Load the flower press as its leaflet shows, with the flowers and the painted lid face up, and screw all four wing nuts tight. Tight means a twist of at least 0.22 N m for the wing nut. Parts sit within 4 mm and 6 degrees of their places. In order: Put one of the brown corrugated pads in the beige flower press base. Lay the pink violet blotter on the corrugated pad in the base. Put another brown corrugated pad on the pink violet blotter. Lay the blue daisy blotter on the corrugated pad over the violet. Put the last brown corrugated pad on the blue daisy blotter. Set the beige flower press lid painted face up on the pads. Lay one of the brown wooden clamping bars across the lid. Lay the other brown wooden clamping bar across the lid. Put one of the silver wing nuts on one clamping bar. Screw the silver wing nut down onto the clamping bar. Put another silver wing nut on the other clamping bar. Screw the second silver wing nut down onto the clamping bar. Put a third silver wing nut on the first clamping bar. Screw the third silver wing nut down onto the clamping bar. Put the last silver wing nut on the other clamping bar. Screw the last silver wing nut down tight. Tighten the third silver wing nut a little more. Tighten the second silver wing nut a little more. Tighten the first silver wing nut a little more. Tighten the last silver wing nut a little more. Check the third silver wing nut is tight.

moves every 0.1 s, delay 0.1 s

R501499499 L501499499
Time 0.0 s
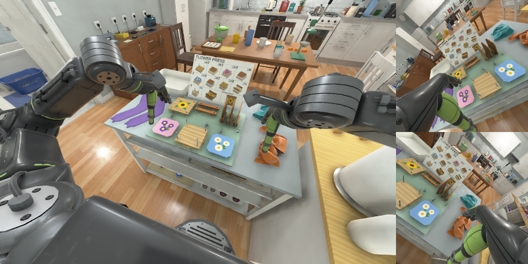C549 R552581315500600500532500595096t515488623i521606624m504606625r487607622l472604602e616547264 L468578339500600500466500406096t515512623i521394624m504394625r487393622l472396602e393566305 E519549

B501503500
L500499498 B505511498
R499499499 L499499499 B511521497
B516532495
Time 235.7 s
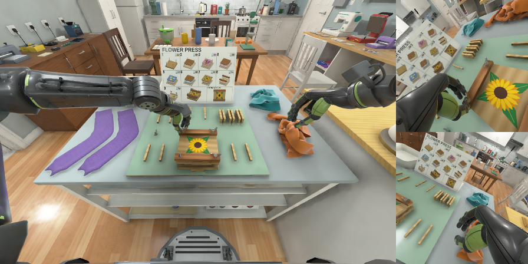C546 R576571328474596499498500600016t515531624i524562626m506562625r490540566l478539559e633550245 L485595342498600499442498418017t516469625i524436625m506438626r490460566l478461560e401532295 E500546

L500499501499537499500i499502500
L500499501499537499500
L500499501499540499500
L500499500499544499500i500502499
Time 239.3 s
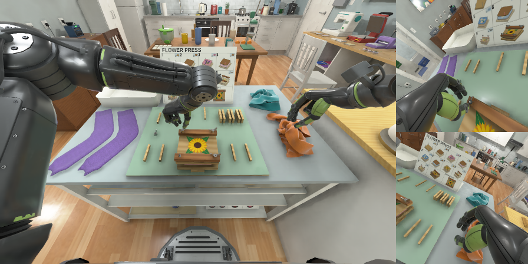C546 R576571328474596499498500600016t515531624i524562626m506562625r490540566l478539559e633550245 L485590341499600500584500446016t515468624i524438625m506438626r490460566l478461560e435523305 E500546

L497516499500530500500
L497509499500548500500
L498502500500557500500
L499499501500560500500e449504485
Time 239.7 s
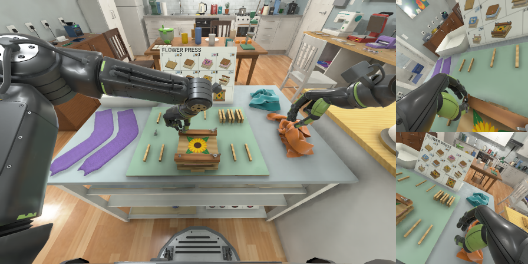C546 R576571328474596499498500600016t515531624i524562626m506562625r490540566l478539559e633550245 L485595341499600499555500417016t515469624i524438625m506438626r490460566l478461560e423526304 E500546

L499499501499558500500
L499499501499555500500e454512482
L499499501500552499500t498499500
L499499500500546499500i500501501e470512486
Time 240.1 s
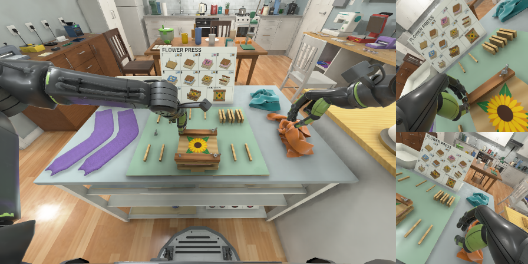C546 R576571328474596499498500600016t515531624i524562626m506562625r490540566l478539559e633550245 L485595342498600498484498401017t516469624i524437625m506438626r490460566l478461560e408529298 E500546

L500499501500541499500
L500498501500539499500
L500499501500538499500
L500499501500537499500t498499500i500502499e496527505
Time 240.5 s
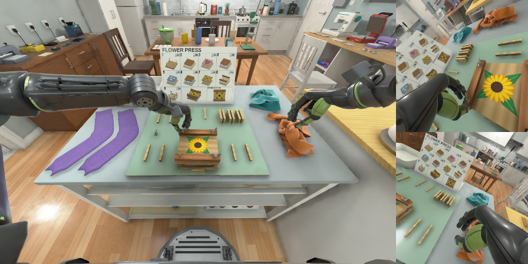C546 R577571328474596499498500600016t515531624i524562626m506562625r490540566l478539559e633550245 L486595342498600499424498436017t515469625i524437626m506438626r490460566l478461560e398536295 E500546

L501499500500537499500e501540510
L501499500500542500500e512549516
L500499500500549500500i500501499e523544520
L500499499500553500500
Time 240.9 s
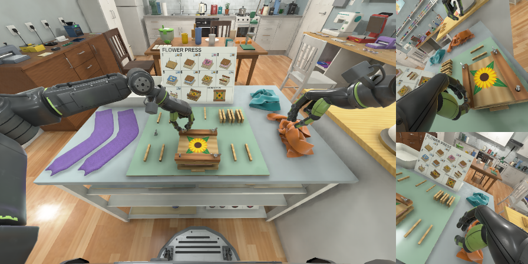C546 R577571328474596499498500600016t515531624i524562626m506562625r490540566l478539559e633550245 L486595343499600500402499480017t515469625i524438626m506438626r490460566l478461560e400550299 E500546

L501499499500557500500t498499499
L502500498500559500500e553499524
L502499497500560500500
Re500500499 L500495498t499499499i500502500e536490511
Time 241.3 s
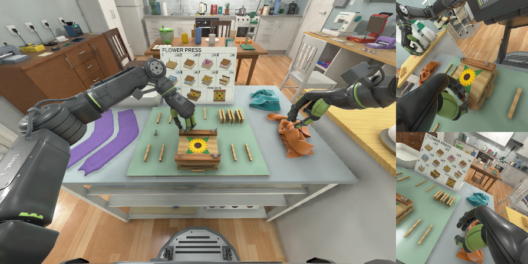C546 R577572328474596499498500600016t515531624i524562626m506562625r490540566l478539559e633550245 L487596342501600499426501567016t514469624i524437625m506438626r490460566l478461560e423557310 E500546

L499489500500489501500e491492497
L497485500501455502500i500500501e460497487
L496485500501443501500t500498500i500499500e451497481
L496489500500443500500t501500501i500499500e455494479
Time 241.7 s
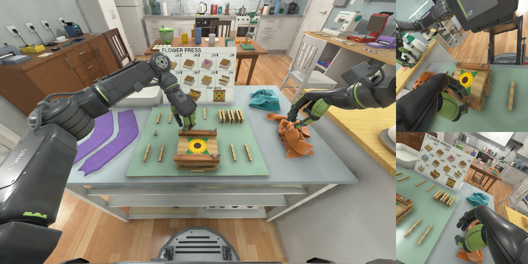C546 R576571328474596499498500600016t515531624i524562626m506562625r490540566l478539559e633549245 L487592342499600500413499549015t514468624i524439626m506438626r490460566l478461560e412554305 E500546

L498491499500446499500e462488479
L498495499501448500500
L498497499501452500500
L498498498501456499500
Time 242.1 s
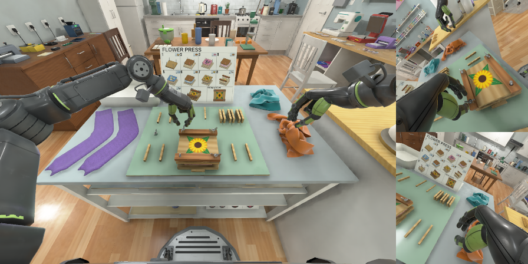C546 R577571328474596499498500600016t515531624i524562626m506562625r490540566l478539559e633549245 L486589343498600499404498472015t515468624i524438625m506438626r490460566l478461560e399548298 E500546

L498498498501457499500
L498498498501456500500e501477497
L498499498500456500500
L499499497500453500500e518479508
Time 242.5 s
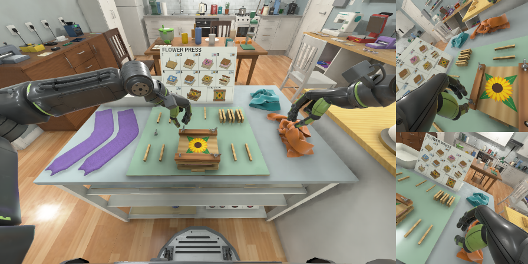C546 R577571328474596499498500600016t515531624i524562626m506562625r490540566l478539559e633549245 L485588342499600499434499425015t515468625i524438625m506438626r490460566l478461560e398542296 E500546

L499500497500449500500
L499499498501446500500
L500499498501443500500e548484519
L500499497500441501500e554483517
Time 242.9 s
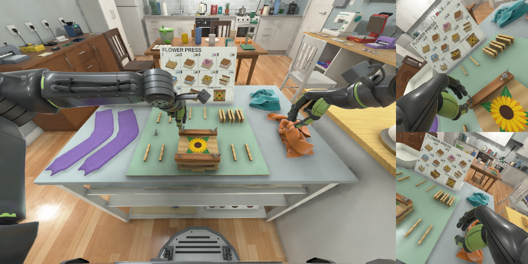C546 R577571328474596499498500600016t515531624i524562626m506562625r490540566l478539559e633549245 L485589342500600499512499401015t515468625i524438625m506438626r490460566l478461560e414533303 E500546

L501500497499441501500e559471509
L501501497500445500500e557468502
L501503498501451500500e547482501
L500509498500475500500e526496502
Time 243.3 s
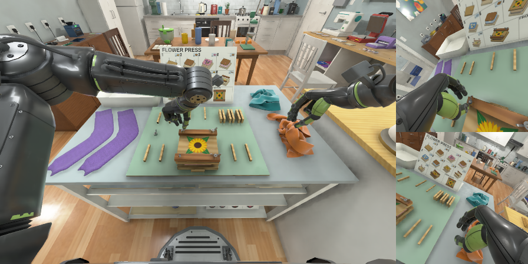C546 R576571328474596499498500600016t515531624i524562626m506562625r490540566l478539559e633549245 L485590341500600500581500442015t515468625i524438625m506438626r490460566l478461560e436523305 E500546

L498516499499507501500e500501500
L496514500499535500500e478500497
L497507500500551500500e461499492
L498501500500557500500e452500488
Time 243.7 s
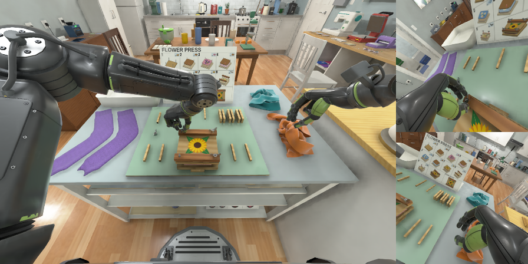C546 R576571328474596499498500600016t515531624i524562626m506562625r490540566l478539559e633549245 L485595341499600499568499427015t515468625i524438625m506438626r490460566l478461560e429523304 E500546

L499500500500559500500
L499499501500558500500e448511484
L499499501500555499500
L499499501500551499500e464514485
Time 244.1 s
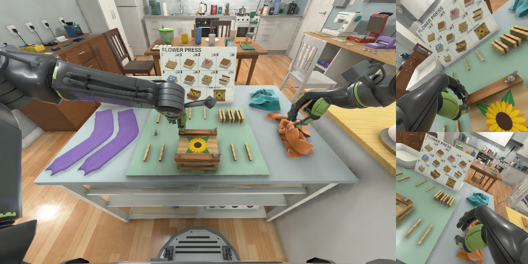C546 R576571328474596499498500600016t515531624i524562626m506562625r490540566l478539559e633549245 L485595342499600499490499401016t516469625i524437625m506438626r490460566l478461560e408527297 E500546

L500499501500544499500
L500499501500539499500t498500499
L500499501500538499500
L500499500500537499500
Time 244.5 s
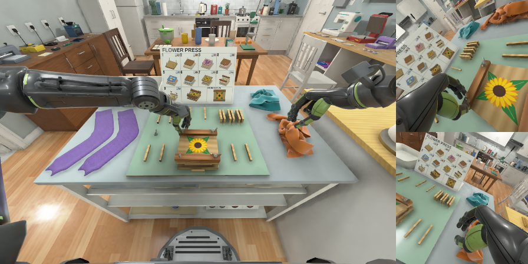C546 R577571328474596499498500600016t515531624i524562626m506562625r490540566l478539559e633549245 L486596342499600499438498422016t516469625i524437626m506438626r490460566l478461560e401531294 E500546

L500499500500537499500t498499500i500502500
L500499500500538500500
L500499500501541500500
L500499500500544500500
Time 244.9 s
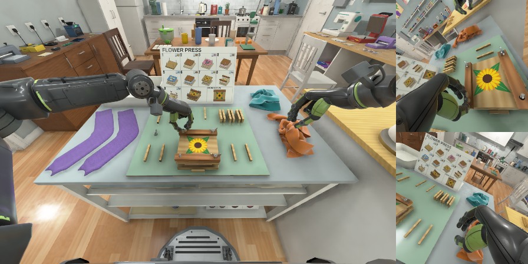C546 R577571328474596499498500600016t515531624i524562626m506562625r490540566l478539559e633549245 L486595342499600499404499473017t515469624i524437626m506438626r490460566l478461560e400543298 E500546

L501499500500548500500
L501499499500554500500i499502499e540512523
L501499498500558500500
L501499498500560500500
